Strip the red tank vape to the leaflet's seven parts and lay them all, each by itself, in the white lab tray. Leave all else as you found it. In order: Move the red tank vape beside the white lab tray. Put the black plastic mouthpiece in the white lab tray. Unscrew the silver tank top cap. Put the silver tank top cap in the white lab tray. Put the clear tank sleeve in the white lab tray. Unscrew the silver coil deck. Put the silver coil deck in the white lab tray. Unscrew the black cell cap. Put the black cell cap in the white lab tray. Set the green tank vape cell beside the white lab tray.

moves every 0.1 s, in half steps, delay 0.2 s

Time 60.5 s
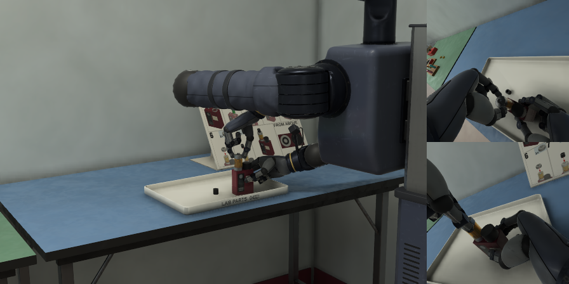C512 R519622688418542462459500591023t516528624i524565626m506566625r490543556l478542551e646588699 L514603686500600501598500482010t515470624i516436625m506455563r490457556l478458551e483545623

L503500501
L503500501500500500500t502492498i500508498
Ri497481493 L500500500t500501500i500499500e500490500
L500500500500504500500t500502500i500499500e501482502
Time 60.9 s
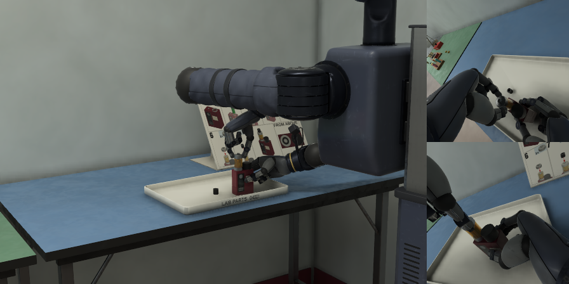C512 R519621688418542462459500591023t516528624i524565626m506566625r490543556l478542551e646588699 L514603686500600500599500486010t515470624i516436626m506455563r490457556l478458551e485544624

L500500500500506500500t500503500i501498500e499478498
L500500500500526500500t500504500i500497500e489478488
L500500500500556500500t500505500i500495500m500501503r500502502l500501502
L499500498500582500500m500501506r500501504l501502503
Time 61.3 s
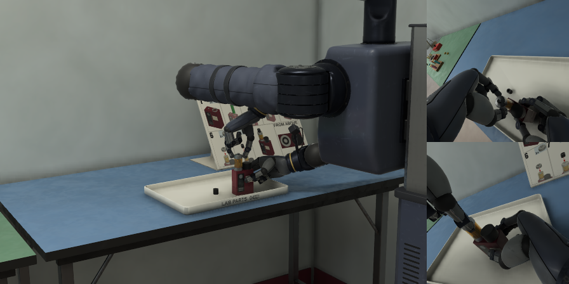C512 R519621688418542462459500591023t516527624i524565626m506566625r490543556l478542551e646588699 L514603686500600500598500482014t515473624i516433626m506455563r490457556l478458551e484540623

L498500497500596500500i499498500r500502507l501502506
L499498498500600500500m500500506r500501506l500500504
L500498500499602498500m500500506r500501503l500500503
L500500500501602497500r500500502l500500502
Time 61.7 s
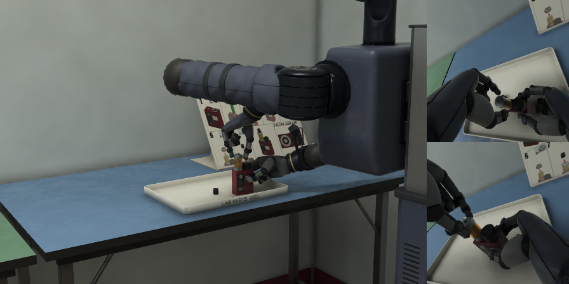C512 R519621688418542462459500591023t516527624i524565626m506566625r490543556l478542551e646588699 L514603686500600500577500436019t515477624i516429626m506456568r490458560l479460554e476538615

L499500498502600499500m500500502r500500502e467490436
L499500498502594499500m500500501
L498498501502582499500m500500501r500500502l500500501
L498498501501574497500
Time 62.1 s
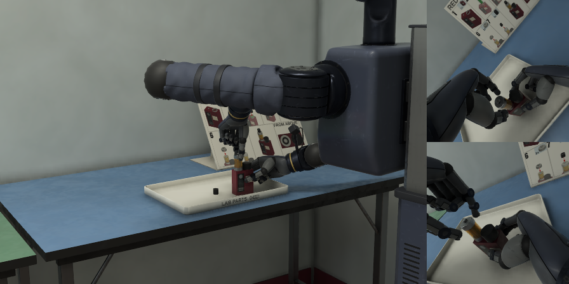C512 R519621688418542462459500591023t516527624i524565626m506566625r490543556l478542551e646588699 L514603686499600499513499401020t515477624i515429626m506456573r490459564l478460558e467537600

L498498501501570497500
L499498503502568499500l501501501
L498500501500568500500e503560510
L500500500500576500500e511588519
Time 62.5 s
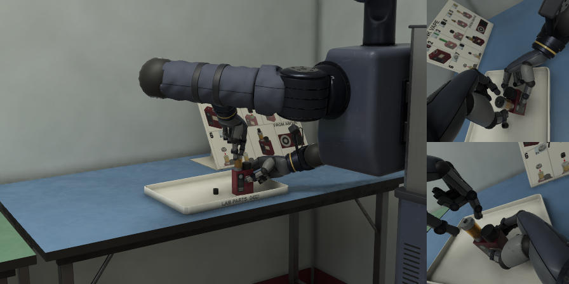C512 R519621688418542462459500591023t516527624i524565626m506566625r490543556l478542551e646588700 L514603686500600500452500412020t515477624i515429626m506456574r490459566l478460559e465539596

L499502498500588500500
L500502500500598500500
L501500502500602500500
L501500502500598500500
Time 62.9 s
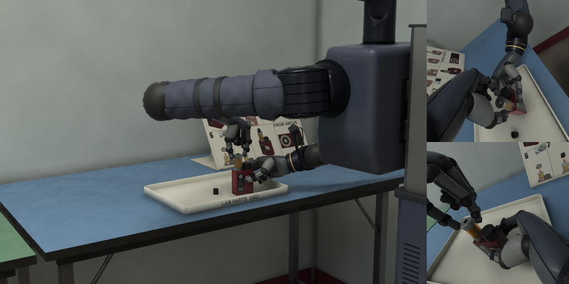C512 R519621688418543462459500591023t516527624i524565626m506566625r490543556l478542551e646588699 L514603686500600500416500446020t515477624i515429626m506456574r490459566l479461560e468551600

L500500500501588502500
L500500500501564502500
L500500500499532503500
hold
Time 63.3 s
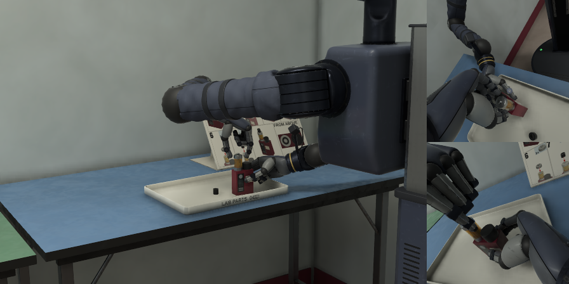C512 R519622688418542462459500591023t516527624i524565626m506566625r490543556l478542551e646588699 L514603686501600501402501519020t515477624i515429626m506456574r490459566l479461560e480554618

hold
hold
hold
L500498500
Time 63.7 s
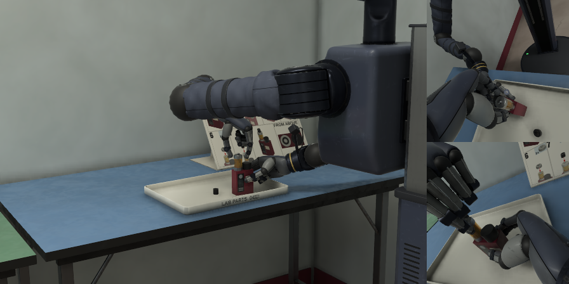C512 R519621688418542462459500591023t516527624i524565626m506566625r490543556l478542551e646588699 L514603686500600500404500526020t515477624i515429626m506456574r490459566l479461560e481554619

L498498501e499492498
hold
hold
hold
L499500498t501495500i500507499
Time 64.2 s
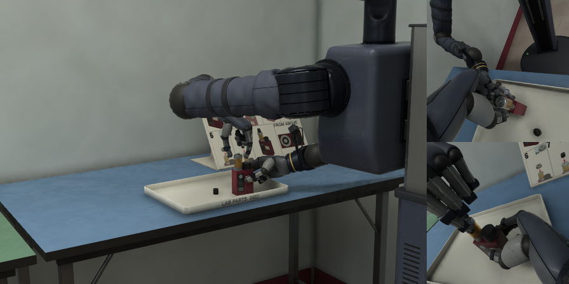C512 R519622688418542462459500591023t516527624i524565626m506566625r490543556l478542551e646588699 L514603686500600500403500526020t515477624i515429626m506456574r490459566l479461560e481553619

hold
Li500506500
Lt500496500i500502500
Lt500496500i500499500
hold
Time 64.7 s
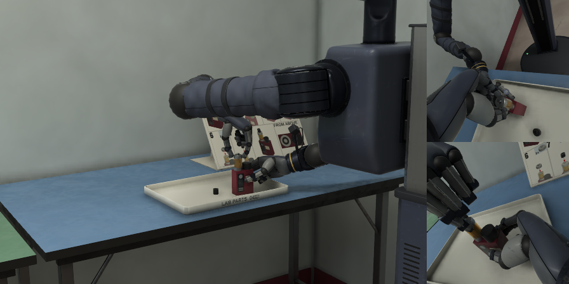C512 R519621688418542462459500591023t516527624i524565626m506566625r490543556l478542551e646588699 L514603686500600500404500526012t515473624i515434626m506456574r490459566l479461560e480553619

Lt500496499i501508498
L500500500500496500500t501490497i502515496m500500497r500500497l500500498
L500500500500482500500t501485495i503520494
L500500500500464500500i502517495m500500497r500500497l501500497
Rt503531488 L499500498500442500500t501484495i502517495m500500497r500500497l501499497
L499500498500420500500t502484495m500500497r500500497e452498433
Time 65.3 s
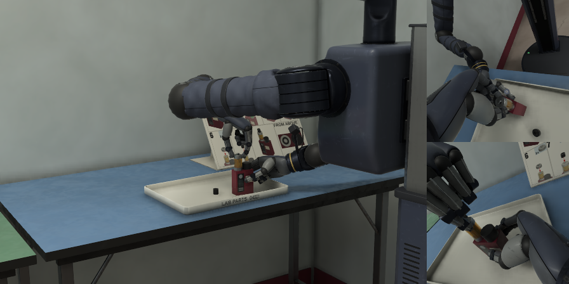C512 R519621688418542462459500591023t516528624i524565626m506566625r490543556l478542551e646588699 L514603686500600500402500521010t515471624i516436625m507456572r490459564l479461558e479553618

L499500498502404499500m500500497r500500497l500500498
L498500501502398499500m500500497r500500497l500500498e455478427
L500500500502404499500e466460441
L500500500502414499500m500500497r500499497l500499498
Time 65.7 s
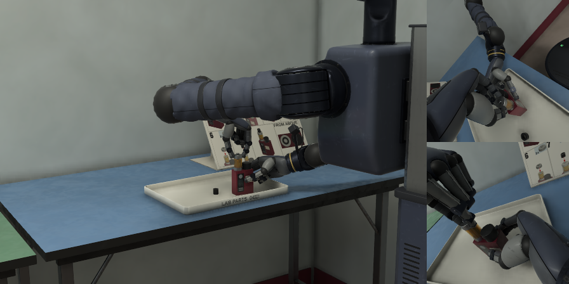C512 R519621688418542462459500591023t516527624i524565626m506566625r490543556l478542551e646588699 L514603686500600500409500459009t515470624i515436625m507456568r490459560l479460555e468552602

L500500500502422499500
L499500498500424500500m500500497l500499498e493480483
Re501498502 L499500498500424500500e497498495
L500500500500424500500m500499498r499499499l500499499
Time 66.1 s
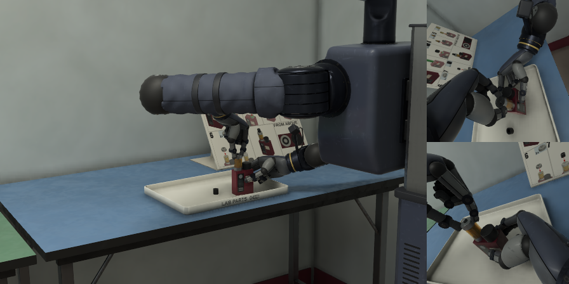C512 R519621688418542462459500591023t516527624i524565626m506566625r490543556l478542551e646588699 L514602686500600500450500413009t515471624i515437625m507456565r490459557l479460552e465544595

L500500500500416500500
L500500500500410500500
L501500502500402500500
L501500502500392500500e538506573
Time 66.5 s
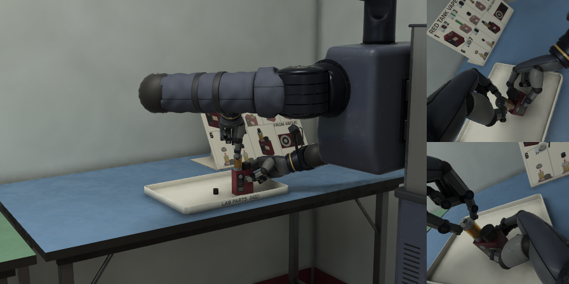C512 R519621688418542462458500591023t515527624i524565626m506566625r490543556l478542551e646588699 L514602686500600500506500400010t515470624i515436625m507455563r490458556l478459551e466546598

L500500500498388501500
L500500500498388501500
L502500499498394501500e563498581
L502500499498404501500e561462573
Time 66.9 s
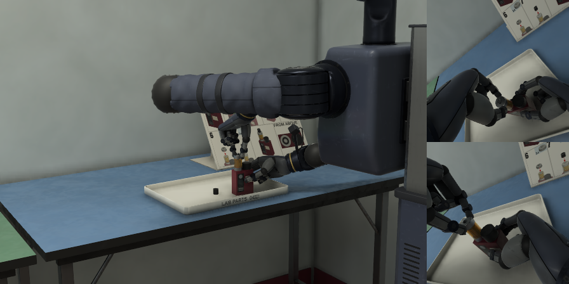C512 R519621688418542462458500591023t515527624i524565626m506566625r490543556l478542551e646588699 L514602686500600501574500433010t515471624i515437625m507455563r490458556l478459551e476549614

L502500499498434501500e543454549
L503500501498470501500
L500500500
L500500500499500498500
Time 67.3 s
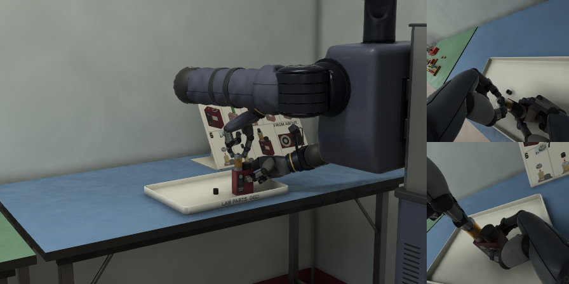C512 R519621688418542462458500591023t515527624i524565626m506566625r490543556l478542551e646588699 L514602686499600501599501485010t515471624i515437625m507455563r490458556l478459551e485543624

Lt502485496i503516495r500499499
Lt501493498i501508498r500499500
L500500500t500501500i500499500r500501500e499484498
L500500500500502500500t500502500i500498500r500501500e500482500
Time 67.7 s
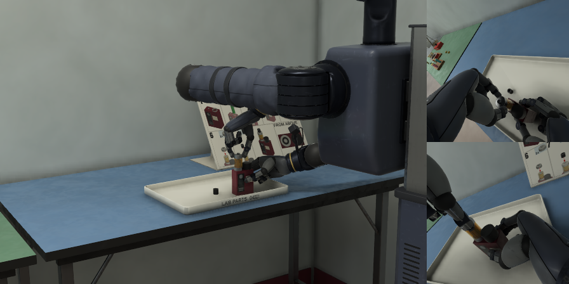C512 R519621688418542462458500591023t515527624i524565626m506566625r490543556l478542551e646588699 L514602686500600500599500486010t515471624i515437625m507455563r490457556l478458551e485543624

L500500500500506500500t500503500i500497500e499480498
L500500500500528500500t500503500i500497500e487478486
L499498498500556500500t500504500i500495500m500501503r500501502l500501502
L499498498500580500500m500501506r500501506l501503503
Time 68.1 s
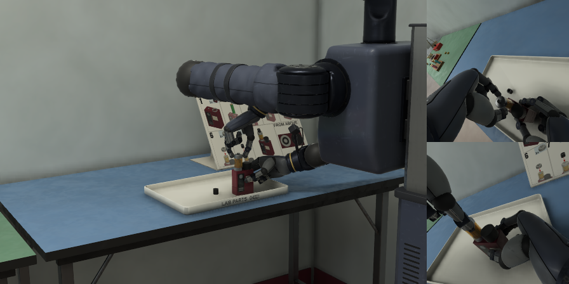C512 R519621688418542462459500591023t515527624i524565626m506566625r490543556l478542551e646588699 L514602686500600500598500482014t515474624i515434626m507455563r490458556l478458551e484539624

L499500498500594500500l501502505
L497500499500602500500m499500506
L498500501501604497500m499500506r500500502
L500498500501602497500r500500502l500500502e457496426
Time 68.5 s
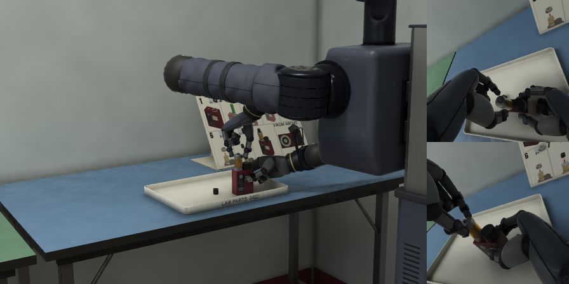C512 R519621688418542462459500591023t515527624i524565626m506566625r490543556l478542551e646588700 L514603686499600500571500429019t515477624i515429626m507456568r490459561l479461555e473536611

L501498497502600499500m500500502r500500502
L499498498502592499500m500500501r500500502l500500502
L498500501502580499500m500500501r500500502l500500502
L498500504502572499500
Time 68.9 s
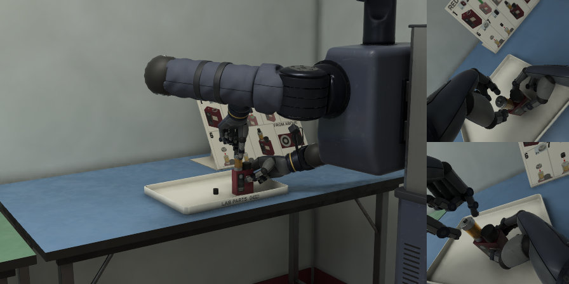C512 R519621688418542462459501591023t515527624i524565626m506566625r490543556l478542551e646588700 L514602685499600499513499401019t515477624i515429626m506456573r490459564l479461557e467536600

L499500503502568499500
L498498501500568500500r500500501
Re499500498 L498498501500566500500e501552506
L501500502500572500500e508580518
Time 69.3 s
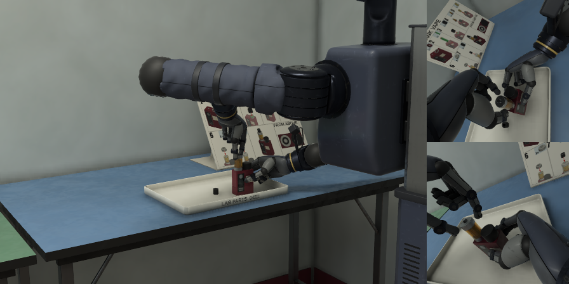C512 R519621688418542462459501591023t515527624i524565626m506566625r490543556l478542551e646588700 L514602686500600500454500411019t515477624i515429626m506457574r490459566l478461559e465538596

L500502500500586500500e520580535
L499502498500596500500
L500500500500602500500
L501500502500600500500
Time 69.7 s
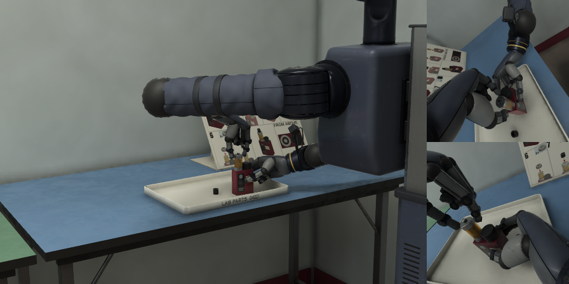C512 R519621688418543462459501591023t515527624i524565626m506566625r490543556l478542551e646588699 L514602686500600500413500451019t515477624i515429626m506456574r490459566l478461559e469552603

L501500502498590501500e554494577
L500500500498570501500
L500500500499538503500
hold
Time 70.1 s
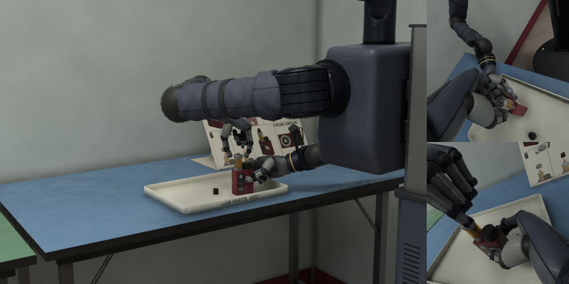C512 R519621688418542462459501591023t515527624i524565626m506566625r490543556l478542551e646588699 L514602686501600500401501516019t515477624i515429626m506456574r490459566l478461559e479553618

hold
hold
hold
Lt500496501i500506500
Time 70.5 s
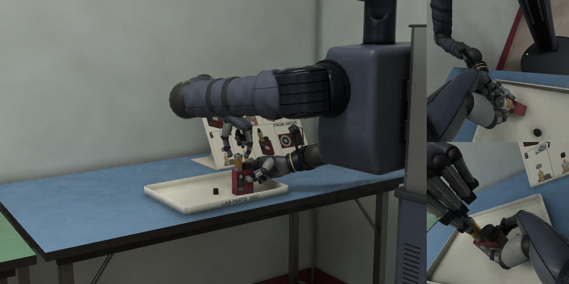C512 R519621688418542462459501591023t515527624i524565626m506566625r490543556l478542551e646588699 L514602686500600500404500526019t515477624i515429626m506456574r490459566l478461559e481552619

hold
Lt500496500i500506500
Lt500494500i500506500
Lt500494500i500506500
Lt500499499i500503499
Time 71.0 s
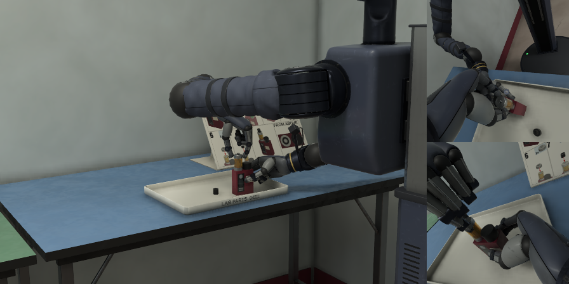C512 R519621688418542462459501591023t515527624i524565626m506566625r490543556l478542551e646588699 L514602686500600500404500526011t515472625i515435626m506456574r490459566l478461559e481552619

Lt500494498i501509497m500500499r500500499
L499500498500496500500t501487496i502515495m500500497r500500497l501500497
L499500498500482500500t502482495i503518494
L500500500500464500500m500500497r500500497
L500500500500442500500t502482495i503518494m500500497r500500497l501499497e463498452
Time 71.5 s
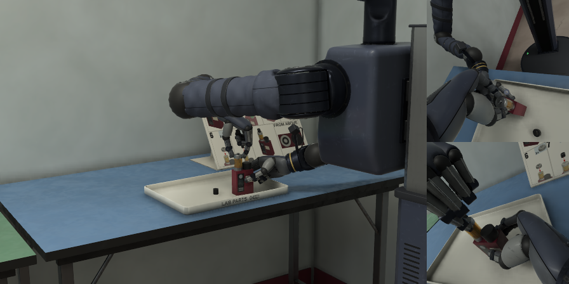C512 R519621688418542462459501591023t515527624i524565626m506566625r490543556l478542551e646588699 L514602686500600500402500521010t515471624i516437625m506456572r490460564l479461557e479553618

L497500499502420499500m500500497
L497500499502404499500m500500497r500500497
L499498498502398499500m500500497r500500497l500500498e455484422
L500498500502406499500e466458441
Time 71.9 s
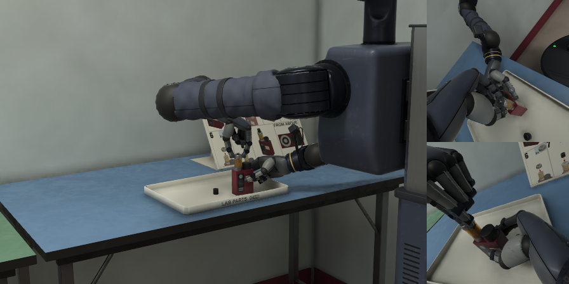C512 R519621688418542462458500591023t515527624i524565626m506566625r490543556l478542551e646588699 L514602686500600500403500477009t514471624i516437626m506456569r490460561l479460555e473553610

L500500500502416499500t504483494m500500497r500499497l500500498
L500500500500422500500
Re500500500 L502500499500426500500m500500497l500499499e493474483
Re502500499 L501500497500426500500e498496492
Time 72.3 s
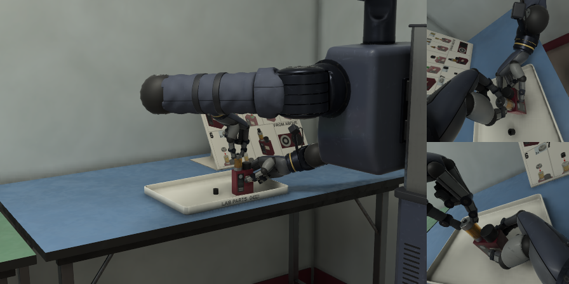C512 R519621688418542462458501591023t515527624i524565626m506566625r490543556l478542551e646588699 L514602686500600500438500422009t515471624i516437626m506456565r490459558l479460552e466546597

L501500497500424500500t503483495m500499498r499499499l500499499
L500500500500416500500
L501500502500410500500
L501500502500402500500
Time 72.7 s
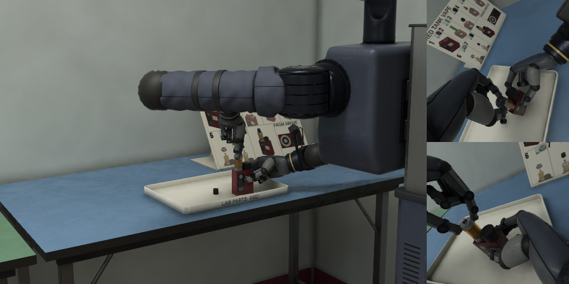C512 R519621688418542462458500591023t515527624i524565626m506566625r490543556l478542551e646588699 L514602685500600500488500401010t515471624i516437626m506455563r490458557l478459551e465544595

L501500502500394500500e536508569
L501498502498388501500
L501498502498386501500
L503498501498392501500e564510583
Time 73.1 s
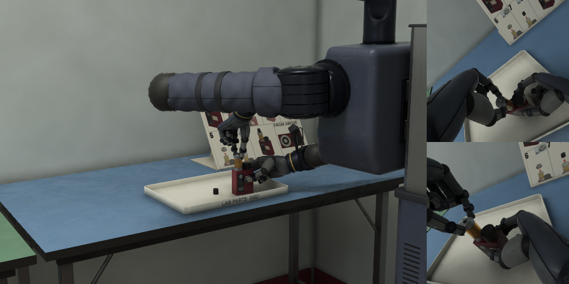C512 R519621688418542462459500591023t515527624i524565626m506566625r490543556l478542551e646588699 L514602686501600501566500425010t515471624i516437626m506455562r490458556l478459551e472546610

L503496498498404501500e561472573
L503494498497428502500e547456553
L502490499498458501500e527466531
L499492498497480499500e514480513
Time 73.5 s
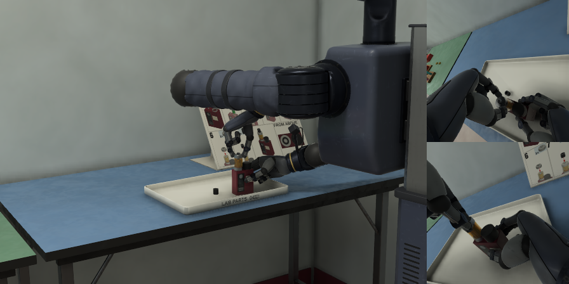C512 R519621688418542462459501591023t515527624i524565626m506566625r490543556l478542551e646588699 L514602686500600501598500483010t515471624i516437625m506455562r490458556l478459551e484543623

hold
hold
hold
hold
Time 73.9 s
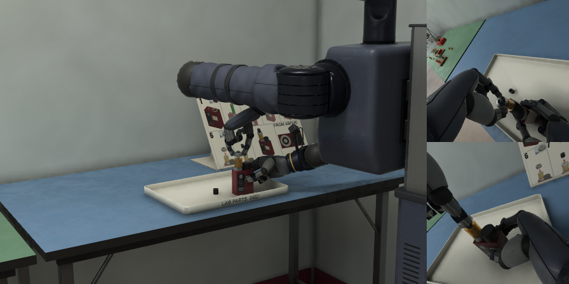C512 R519621688418542462459501591023t515527624i524565626m506566625r490543556l478542551e646588699 L514601686500600500600500491010t516471624i516437625m506455562r490458556l478459551e485541625

hold
L502486499e504478502
L498474501500502500500e502460499
L482472513500512500500e495460491
L462478527500522500500
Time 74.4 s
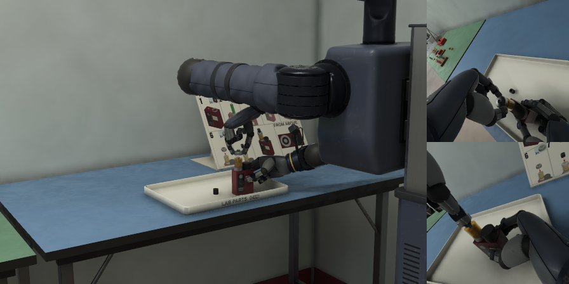C512 R519621688418542462459501591023t515527624i524565626m506566625r490543556l478542551e646588699 L514598686500600500600500491010t516471624i516437625m506455562r490458556l478459551e486537625

L447492536500530500500
L441508541500536500500
L441532541500538500500
L446554538502536499500
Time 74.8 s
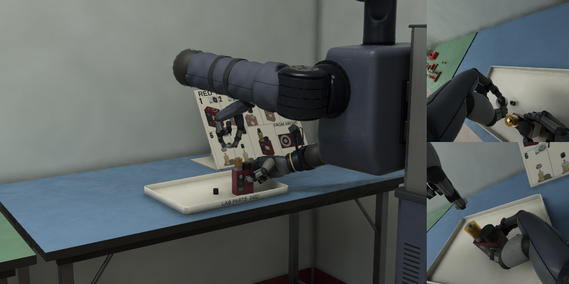C512 R519621688418542462459500591023t515527624i524565626m506566625r490543556l478542551e646588699 L504596693500600499596500471010t516471624i516437625m506455562r490458556l478459551e482534621

L452576533502534499500
L459590529503532501500
L471594522503524501500
L480588514501516502500
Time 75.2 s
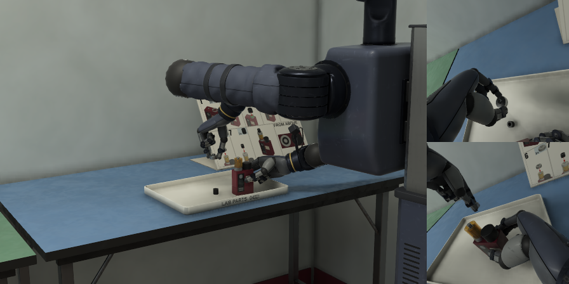C512 R519621688418542462459500591023t515527624i524565626m506566625r490543556l478542551e646588699 L494611701500600500585499448010t516471624i516437625m506455562r490458556l478459551e478542618

L490574506
L498558501
L502540499502500499500e505520501
L502526499e504510502
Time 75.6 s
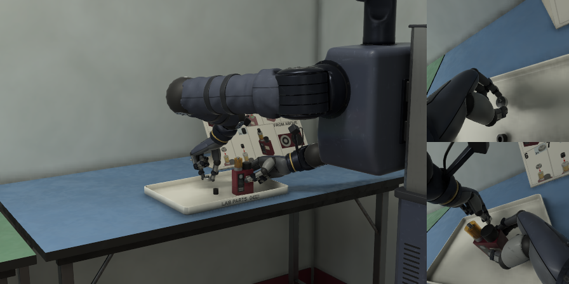C512 R519621688418542462459501591023t515527624i524565626m506566625r490543556l478542551e646588699 L491625702500600499581500442010t516471624i516437625m506455562r490458556l478459551e479550618

L500512500
hold
hold
Lt502487496i501513496r500499499
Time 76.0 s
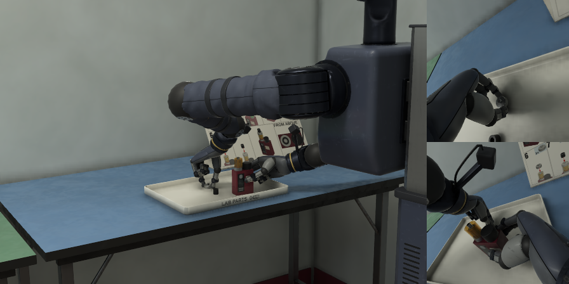C512 R519621688418542462459500591023t515527624i524565626m506566625r490543556l478542551e646588699 L491630702500600500581500442010t516471624i516437625m506455562r490458556l478459551e480553618

Lt501495499i500504499r500499500
Lt500501500i500499500r500501500
Lt500502500i501498500r500501500
L500492500t500503500i501496500
L500476500502502499500t500503500i500495500
